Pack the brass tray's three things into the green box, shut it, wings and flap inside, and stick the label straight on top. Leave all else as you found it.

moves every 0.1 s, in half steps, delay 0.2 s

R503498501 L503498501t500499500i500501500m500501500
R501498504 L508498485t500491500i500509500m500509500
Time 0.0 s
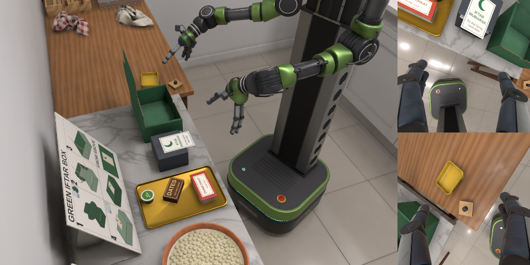C546 R474729591452587497557534575126t500425646i512574647m488574647e589655584 L522715482460591495442479578126t500575645i512426647m488426647e632659508

R499498511 L516498459498498501500t500488500i500512500m500512500
R495498516 L527498428497494499500t500489500i500511500m500511500
R492498521 L534498405495492497500t500489500i500511500m500511500
R493496523 L540496390493490498500t500489500i500511500m500511500
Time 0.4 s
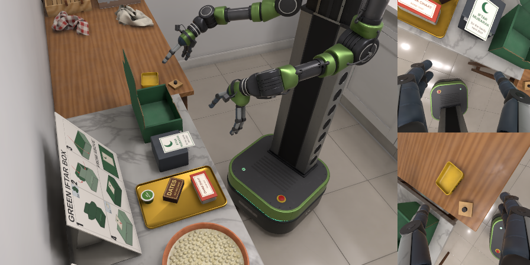C546 R474729593452588497557534575126t500425646i512574647m488574647e589655584 L523715478460591494441479578112t500565646i512436647m488436647e632659507

R493496525 L541496386492488496500t500489500i500511500m500511500
R495496525500502500500 L541496386492486496500t500489500i500511500m500511500
R497496522 L541498386490486495500t500489500i500511500m500511500
R499496515 L543498385490486495500t500500499i500500499m500500499
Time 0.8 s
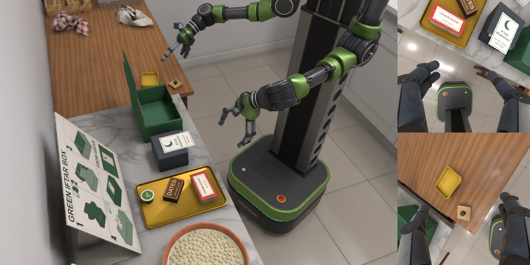C546 R472728596452588497557534575126t500425646i512574647m488574647e586656583 L530715458461592489436482575086t500552646i512449647m488449647e631659505

L541496386490484495500t500492499i500507499m500507499
L541496386491484497500t500496500i500504500m500504500
L541496386490484495500t500495500i500505500m500505500
L543498385490484495500t500490499i500508500m500508500
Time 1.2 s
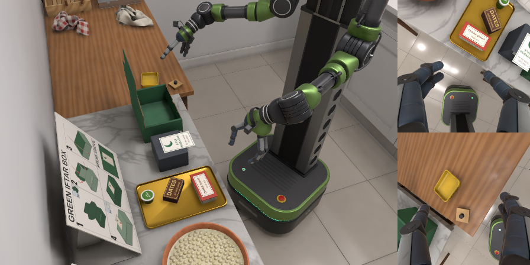C546 R472728599452588498558534574126t500425646i512574647m488574647e584656583 L537715437465592481429488570070t500544645i512457646m488457646e628658500

L541496386490484495500t500480496i500515498m500515498
L541496386491486497500t500501500i500499500m500499500
L541496386491486497500
L541496386491486497500i500492501m500492501
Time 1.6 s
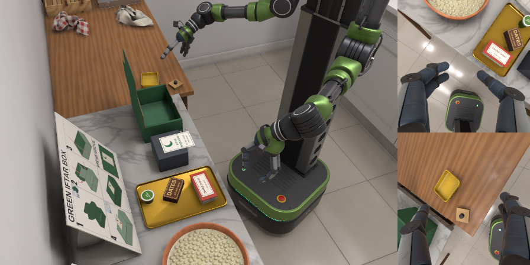C546 R472728599452588498558534574126t500425646i512574647m488574647e584656583 L545714416470591472423494563044t500530643i512468646m488468646e625657492

L542496388492486496500
L537496400492490496500
L532496416495492497500
L522496445495494497500
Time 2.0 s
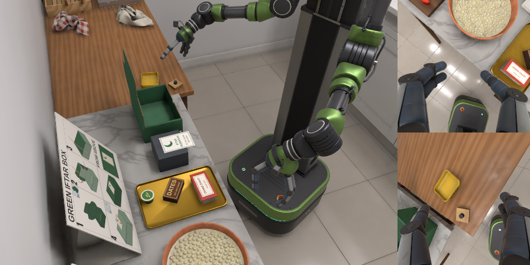C546 R472728599452588498558534574126t500425646i512574647m488574647e584656583 L552714396474590466418498557063t500540645i512460647m488460647e622653482

L512496471497496499500
hold
hold
hold
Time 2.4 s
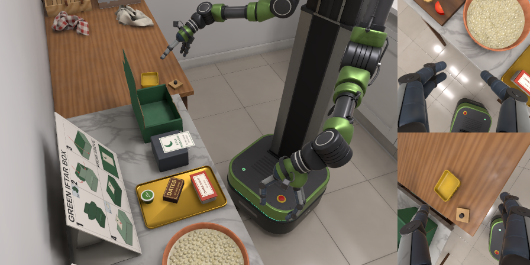C546 R472728599452588498558534574126t500425646i512574647m488574647e584656583 L556714386476590463416500554063t500541645i512460647m488460647e621650474

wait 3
L501498504
hold
L501496504
hold
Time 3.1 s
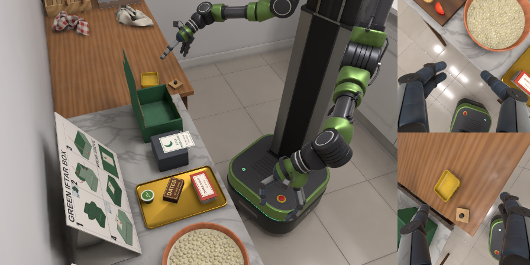C546 R472728599452588498558534574126t500425646i512574647m488574647e584656583 L556714386476590463416500554063t500541645i512460647m488460647e621650474

hold
hold
B501500499
B505497490
B512493475
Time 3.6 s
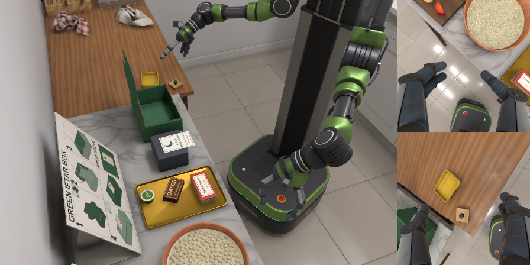C546 R472728599452588498558534574126t500425646i512574647m488574647e584656583 L556714386476590463416500554063t500541645i512460647m488460647e621650474

B519488459
B525485446
B529482437
B532480433
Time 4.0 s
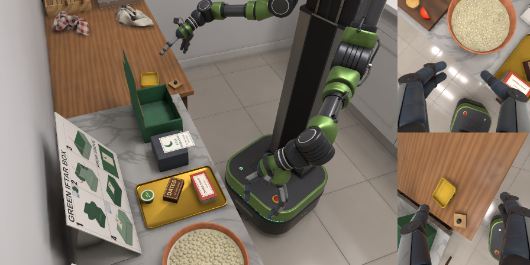C546 R471727607451587501563534570126t500425646i512574647m488574647e581656584 L539713389473590465420500560063t500541645i512460647m488460647e609650473

B531480433
B528482438
B524485447
B518489461
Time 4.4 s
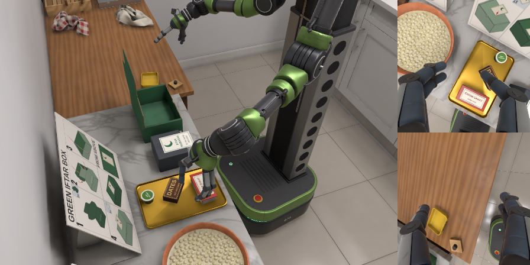C546 R465728633453588511576534556126t500425646i512574647m488574647e569656588 L489714405468590471433500574063t500541645i512460647m488460647e576650473

B510493477
hold
hold
hold
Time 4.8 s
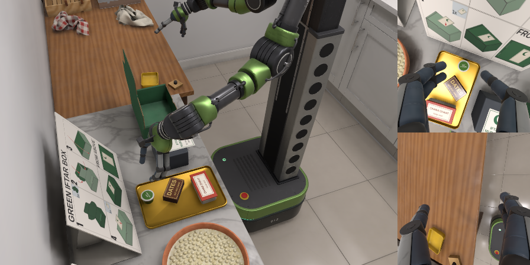C546 R465728650455588516582534547126t500425646i512574647m488574647e563656591 L462714421465590474443501582063t500541645i512460647m488460647e556651478

hold
hold
hold
hold
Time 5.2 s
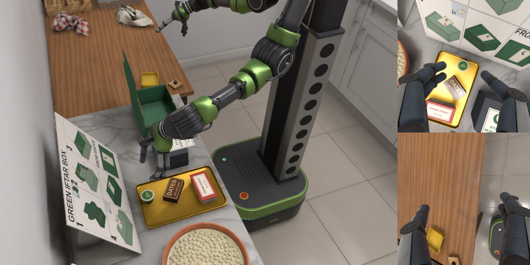C546 R466728649454587516582534546126t500425646i512574647m488574647e564656592 L463713421464590475443500582063t500541645i512460647m488460647e556650478

hold
hold
hold
hold
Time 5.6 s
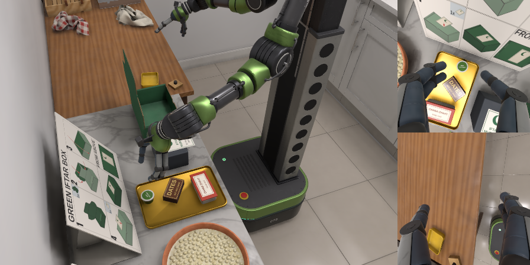C546 R465728650455588516582534547126t500425646i512574647m488574647e563656592 L462714421464590475443500582063t500541645i512460647m488460647e556650478

hold
R501504502 L501502502
R501514502e500514500 L501512502e500514500
R503530501e500532500 L503530501e500532500
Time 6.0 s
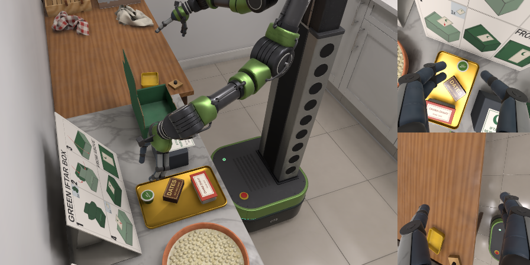C546 R466728649454588516582534547126t500425646i512574647m488574647e564656592 L462714421464590475443500582063t500541645i512460647m488460647e556650478

R503548501e500548500 L503548501e499546498
R502556499e499552503 L503556501e497550499
R500558500e499552503 L501556502e497550499
R501550502e500550500 L501548502e499550498
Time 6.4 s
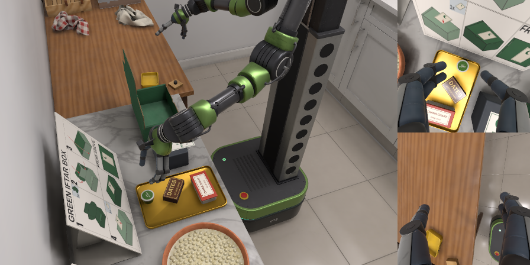C546 R466733650455588516582534547126t500425646i512574647m488574647e563661592 L462719421464590475443500582063t500541645i512460647m488460647e556655478

R501534502e501544497 L503532501e500544500
R503514501
hold
hold
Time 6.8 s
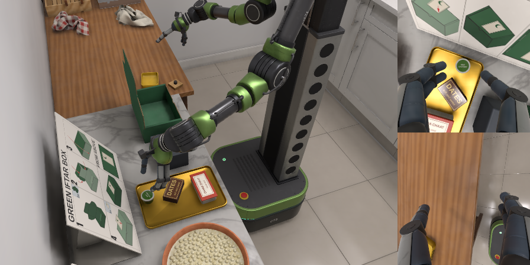C546 R465742650455588516582534547126t500425646i512574647m488574647e563670592 L462728421464590475443500582063t500541645i512460647m488460647e556664478

hold
hold
L495516497
L490536495
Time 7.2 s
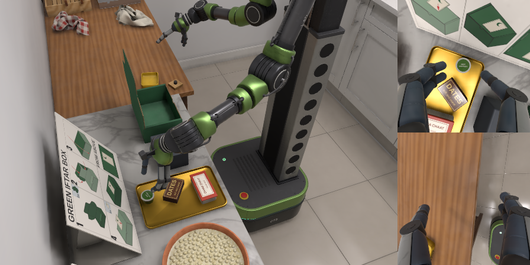C546 R466742649454588516582534546126t500425646i512574647m488574647e564671592 L462728421464590475443500582063t500541645i512460647m488460647e556665478

L487556492
L488564489
L491560490
L494554496
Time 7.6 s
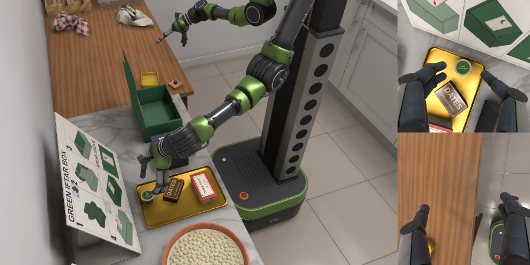C546 R466743649455588516582534546126t500425646i512574647m488574647e564671592 L461734420464590475443500582063t500541645i512460647m488460647e553663476

L499544498
L500536500
L503522501
hold
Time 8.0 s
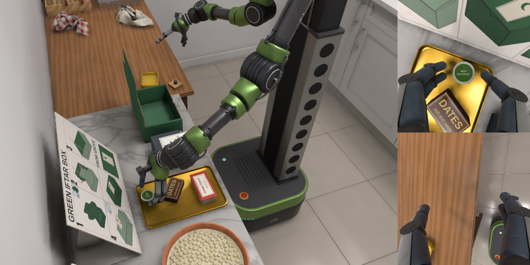C546 R466743649455588516582534547126t500425646i512574647m488574647e564671592 L459744419464590475443500582063t500541645i512460647m488460647e548660471

hold
L501498502
hold
Lt500496500i500504500m500504500
Lt500488500i500512500m500512500
Lt500488500i500512500m500512500
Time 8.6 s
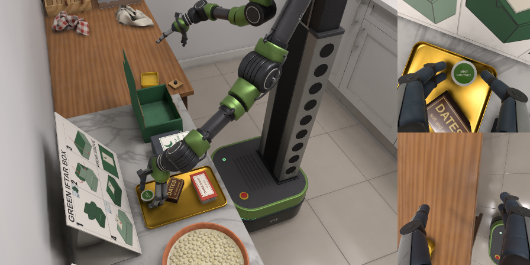C546 R466743649455588516582534547126t500425646i512574647m488574647e564671592 L459747419464590475443500582063t500541645i512460647m488460647e547658470

Lt500488500i500512500m500512500
Lt500488500i500512500m500512500
Lt500499500i500501500m500501500
Lt500496498i500505498m500502499
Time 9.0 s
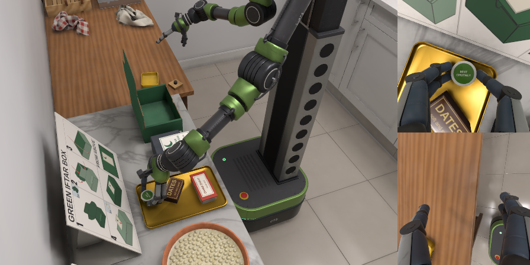C546 R466743649455588516582534547126t500425646i512574647m488574647e564671592 L459747419464590475443500582040t500529645i512472647m488472647e547658470

Lt500490496i500509497m500506498
L503496501t500486495i500512496m500509497
L501476502m500509497
L501454504500502500500t500486496i500513496m500511497
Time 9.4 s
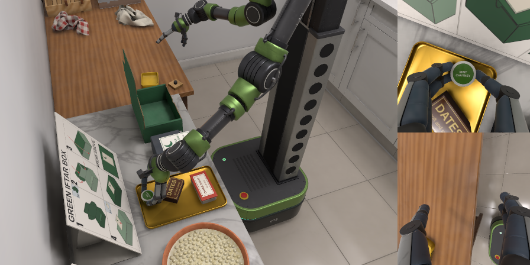C546 R466743649455588516582534547126t500425646i512574647m488574647e564671592 L459747419464590475443500582035t500526645i512473647m488475646e547658470

L506438519500506500500t500491498i500509498m500507498
L512432536500510500500
L518430563500514500500i500509498m500508498
L521428584500518500500t500489497i500510498m500509498
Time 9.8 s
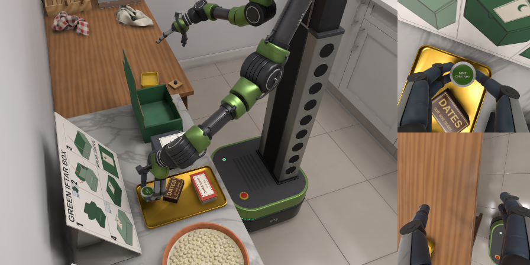C546 R466743649455588516582534547126t500425646i512574647m488574647e564671592 L459741419464590475444500583033t500525644i512474646m488475646e550661473

L522434602500520500500t500487497i500511498m500510498
L521440611500520500500t500487496i500512497m500511497
L519450618500522500500
L518458620502522499500
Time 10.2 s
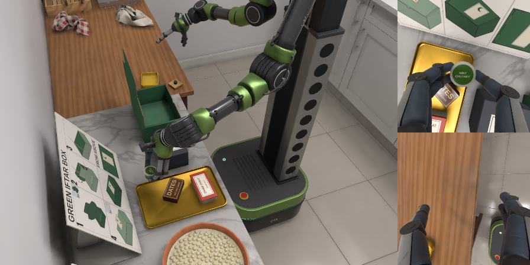C546 R466743649455588516582534546126t500425646i512574647m488574647e564671592 L462729433462590479452500588033t500525644i512474646m488475646e559667483

L515470623502524499500
L511480627502524499500
L508488628500524500500
L501494628501522502500t500490497i500510497m500509497
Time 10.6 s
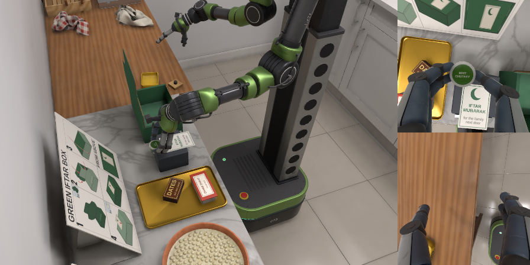C546 R466743649455588516582534546126t500425646i512574647m488574647e564671592 L465721454459590484464500593032t500525644i512474646m488475646e567671493

L495500628501522502500t500488497i500511497m500510497
L488506626503524501500i500512496m500511497
L481508624502526499500t500490497i500510497m500509498
L475508624502526499500t500488496i500511497m500510497
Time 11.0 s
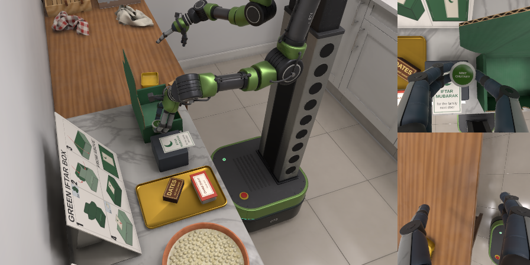C546 R466743649455588516582534546126t500425646i512574647m488574647e564671592 L465719477457590490478501597032t500525644i512475646m488475646e572673499

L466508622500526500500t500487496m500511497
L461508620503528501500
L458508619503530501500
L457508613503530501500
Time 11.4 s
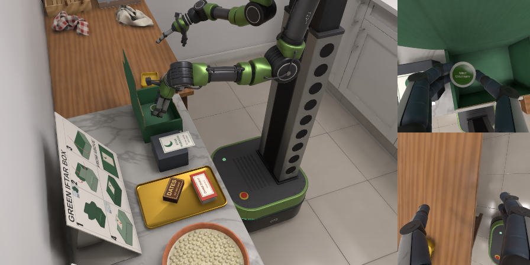C546 R466743649455588516582534546126t500425646i512574647m488574647e564671592 L460721500457590496493501600032t500525644i512475646m488475646e570673501

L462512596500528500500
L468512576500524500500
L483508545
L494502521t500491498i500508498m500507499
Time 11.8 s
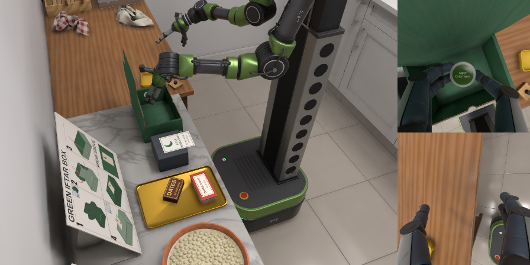C546 R465743650455588516582534546126t500425646i512574647m488574647e564671592 L452723520457590505511500599032t500525644i512475646m488476646e561671503

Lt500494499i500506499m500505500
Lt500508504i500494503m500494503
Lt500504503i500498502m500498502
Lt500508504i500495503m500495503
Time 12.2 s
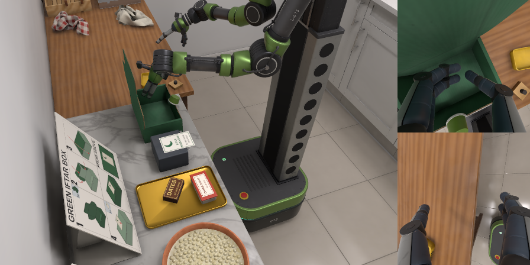C546 R465743650455588516582534546126t500425646i512574647m488574647e564671592 L450724526457590507517500598005t500510640i512487643m488488643e557669504

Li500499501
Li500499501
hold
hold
